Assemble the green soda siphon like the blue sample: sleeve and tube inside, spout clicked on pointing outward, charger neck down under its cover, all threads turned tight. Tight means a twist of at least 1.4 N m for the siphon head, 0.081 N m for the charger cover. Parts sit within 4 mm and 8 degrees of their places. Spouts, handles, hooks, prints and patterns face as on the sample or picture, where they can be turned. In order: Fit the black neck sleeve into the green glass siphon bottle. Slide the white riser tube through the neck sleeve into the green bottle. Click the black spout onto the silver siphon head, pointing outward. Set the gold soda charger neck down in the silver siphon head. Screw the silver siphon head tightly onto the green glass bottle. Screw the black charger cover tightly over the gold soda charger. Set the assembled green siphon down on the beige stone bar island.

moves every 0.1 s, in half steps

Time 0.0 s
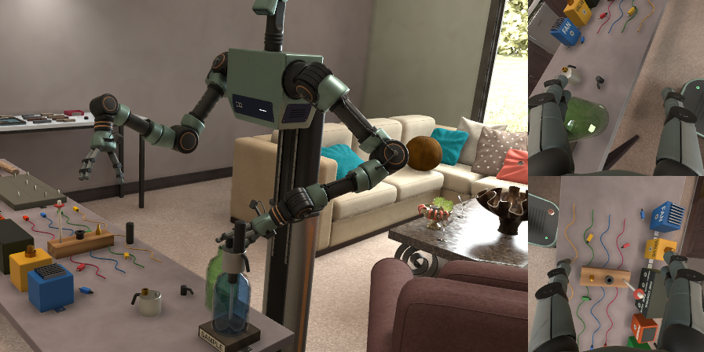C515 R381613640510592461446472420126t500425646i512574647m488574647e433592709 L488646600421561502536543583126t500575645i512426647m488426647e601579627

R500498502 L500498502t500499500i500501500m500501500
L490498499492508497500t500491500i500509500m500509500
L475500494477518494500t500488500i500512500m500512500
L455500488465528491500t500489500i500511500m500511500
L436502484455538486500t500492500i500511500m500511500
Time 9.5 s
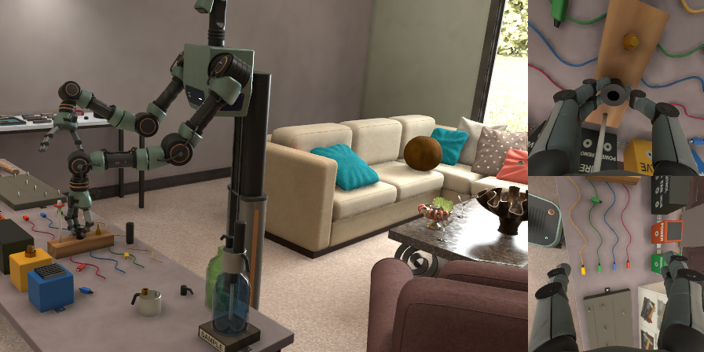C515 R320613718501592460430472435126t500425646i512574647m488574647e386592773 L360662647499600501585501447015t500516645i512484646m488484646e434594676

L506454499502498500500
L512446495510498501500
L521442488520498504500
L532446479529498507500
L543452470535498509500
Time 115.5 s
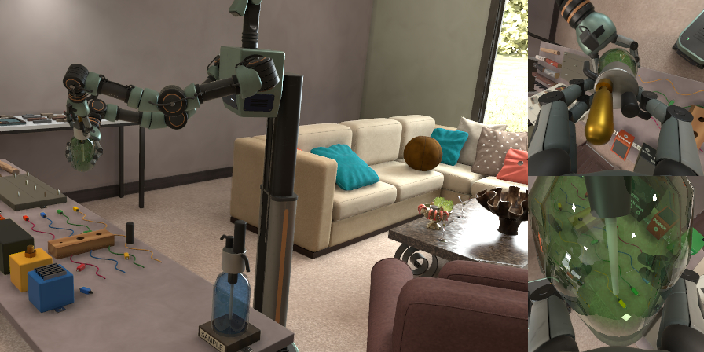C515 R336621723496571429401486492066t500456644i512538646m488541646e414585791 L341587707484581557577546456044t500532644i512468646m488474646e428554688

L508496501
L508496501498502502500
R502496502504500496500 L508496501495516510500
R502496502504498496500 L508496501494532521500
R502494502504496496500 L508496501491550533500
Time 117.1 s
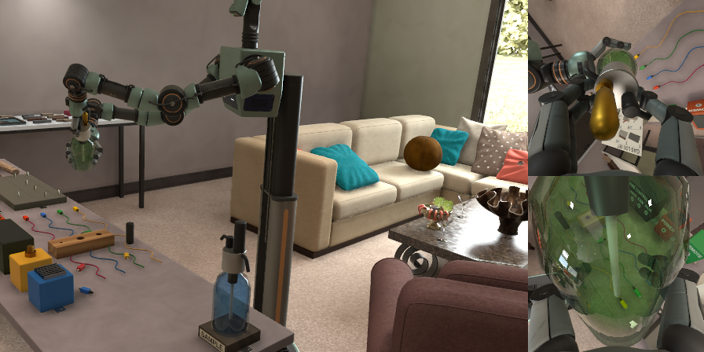C515 R337621723504572430402490484066t500456644i512538646m488541646e411581790 L341587708485581557492556418044t500532645i512468646m488474646e428554688

R502494504503500494500 L510498499492532523500
R502494504503498492500 L510498499489550533500
R502492504503496492500 L510498499486562541500
L508498499484566546500
R502492504501498494500 L508498499486564545500
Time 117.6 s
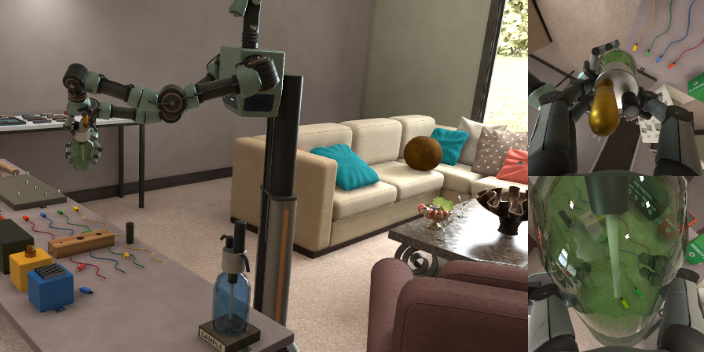C515 R337621723508573432402492481066t500456644i512538646m488541646e408578790 L341587708485581556441538429044t500532645i512469646m488474646e428554689

R504492504501498494500 L510498499487556539500
R504492504501498494500 L508498497489542529500
L508498499493522517500
L506496499
L506496499498502502500
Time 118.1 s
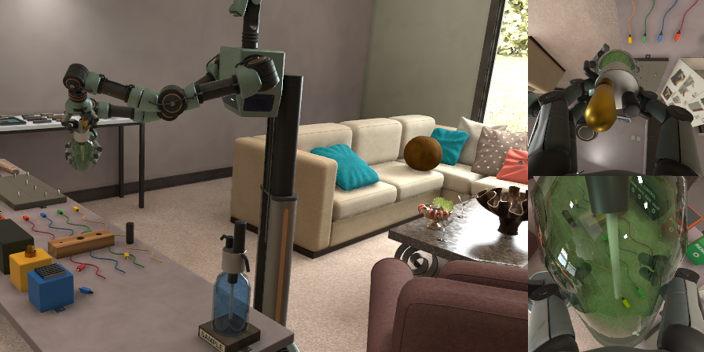C515 R337621723511573433402495479066t500456644i512538646m488541646e407576789 L341587708485581556415519451043t500532645i512469646m488474646e428554689

hold
R504492502
L506496499498500504500
R504492502500498496500 L508496499497514512500
L508498499494528521500
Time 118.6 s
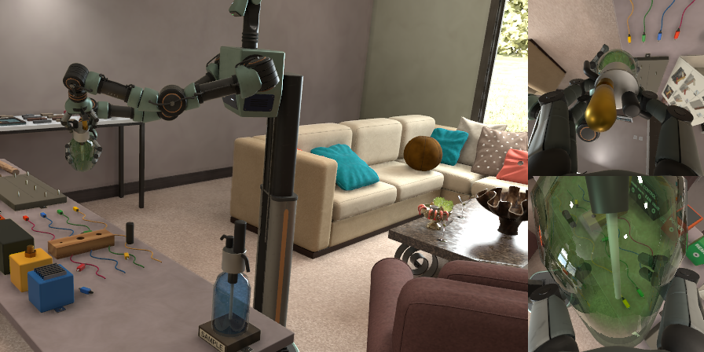C515 R337621723512573433403495478066t500456644i512538646m488541646e406575789 L341587708485582556412515455043t500532645i512469646m488474646e428554689

R504492504500498496500 L506498499492534525500
R506492503500498496500 L506498499492532523500
L506496499495520514500
hold
hold
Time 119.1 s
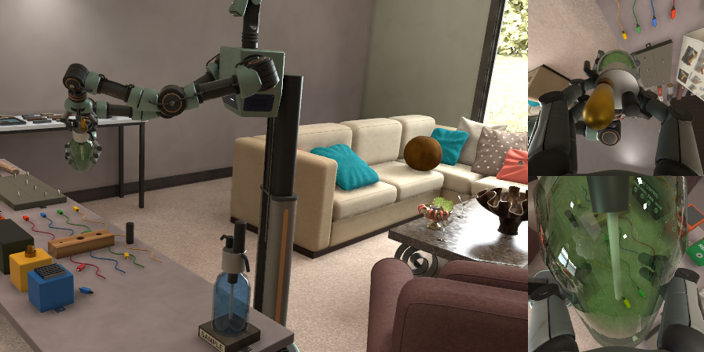C515 R337621723514573433403497477066t500456645i512538646m488541646e405573789 L341587708486582556403500475043t500532645i512469646m488474646e428554689

Lt500475492i500523493m500519494
L506496499500498500500t500491499i500508499m500507499
L506496501500496500500t500501500i500499500m500499500
L506496499500492496500t500502500i500498500m500498500
R504494504498502500500 L508488495503476486500t500503500i500497500m500497500
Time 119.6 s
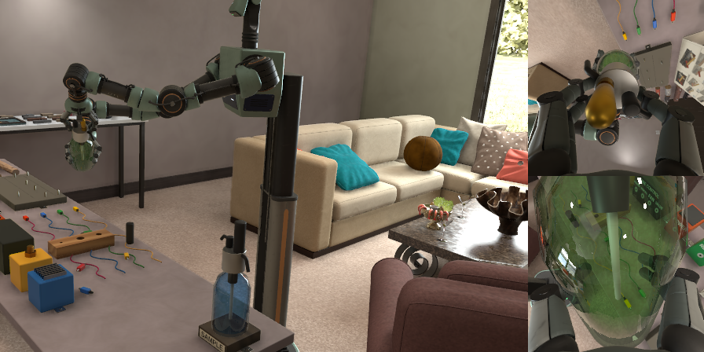C515 R337621723514573433403498477066t500456644i512538646m488541646e405573789 L341587707485582555405503470049t500535645i512466646m488471646e428554689

R504492502498504502500 L509478489507456471500t500503500i500496500m500497500
R504494504498506504500 L512468481514434457500t500510500i500490500m500486500
R504492502497508506500 L516458476517420444500t500511500i500492500
R506494501497508506500 L516454474519412440500t500507500
R504492500497508506500 L514458477519410440500t500501500
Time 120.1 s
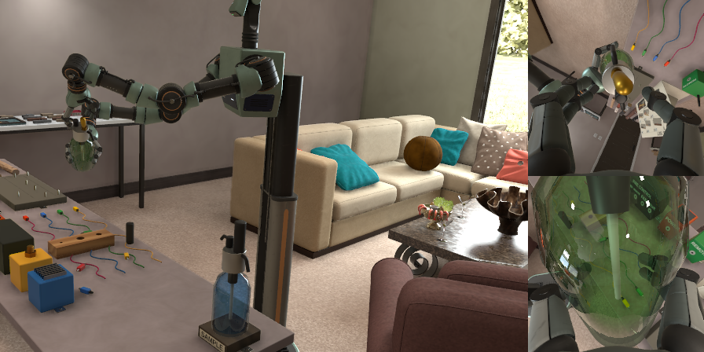C515 R337621723506573431402493483066t500456644i512538646m488541646e409578790 L343578701485581556455545423071t500546645i512458646m488458646e428552685

R504492502498508504500 L511472485519408438500t500498500
R502492502498508504500 L506488495519410438500
R502492502499506506500 L504496500519408438500
R502494502499506506500 L504498502519408438500
R502494502498508504500 L506498501519410438500
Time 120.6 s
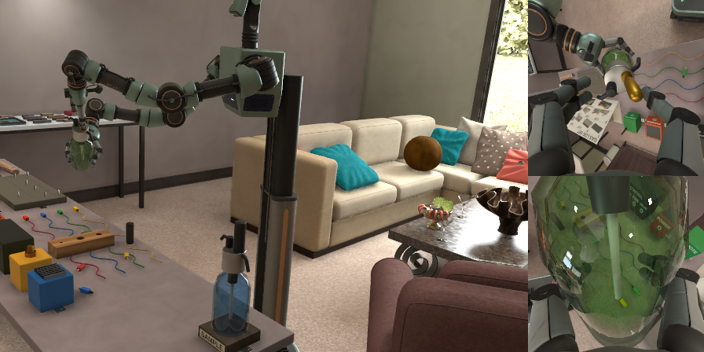C515 R336621723499572431401489489066t500456644i512538646m488541646e412583790 L343576700484581556542557430070t500544645i512457646m488458646e428551684

R504494502496508504500 L506496501519408438500
R504492502497508506500 L506496499519408438500
R504492502499508506500 L506498501519410438500
R502494502499508506500 L506498501519408438500
R502494502498508504500 L504498500519410440500
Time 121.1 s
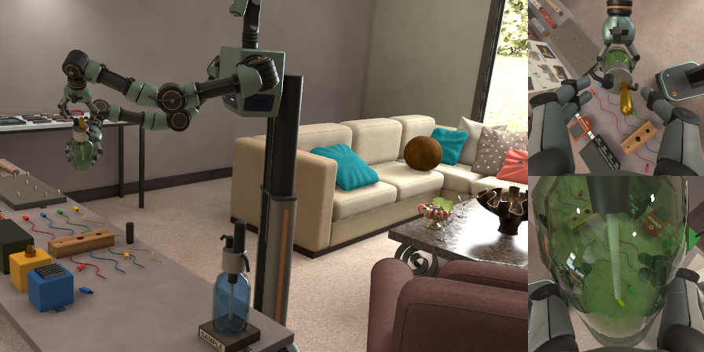C515 R336621723490571430401483498066t500456644i512538646m488541646e417587791 L343576700483581556599513510070t500544645i512457646m488458646e428552684

R502494502498508504500 L506498499519408438500
R502492502499508506500 L506498499519408438500
R504494502499508506500 L506498501519408438500
R504492500496508504500 L506498501519408438500
R504492502498506504500 L508496501519408438500
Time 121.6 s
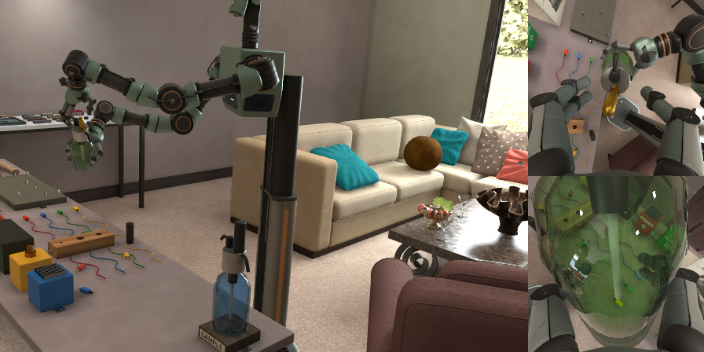C515 R335621723481569430402479505066t500456644i512538646m488541646e421590791 L343576699483582555550459576070t500544645i512457646m488458646e428552684

R502492502499506506500 L508496501519408438500
R502492502499508506500 L506498501519408438500
R502494502498508504500 L506498503519410438500
R502494502496508504500 L506498503519408438500
R502494502496508504500 L506496501519408438500
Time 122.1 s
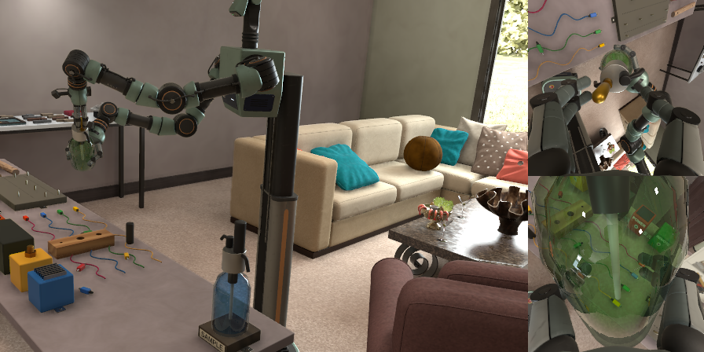C515 R334621723473567431404474512066t500456644i512538646m488541646e425593790 L343576699484582555452445568070t500544645i512457646m488458646e428552684

R504494502498508504500 L508496501519408438500
R502490502499508506500 L508496501517414440500
R504494502498506504500 L506498501516426450500
R504494502498504502500 L506496501511444463500
R504494502500502502500 L506496501506468477500
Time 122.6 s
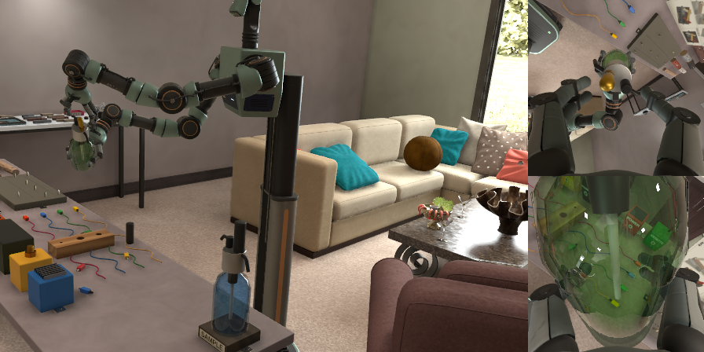C515 R334620723467565432406471518066t500456644i512538646m488541646e428595790 L344576699484582555405473513070t500544645i512457646m488458646e428551684

L504496504501488492500
hold
L506498501
L506500503t500496500i500504500m500504500
L503512512500502502500t500495500i500505500m500505500
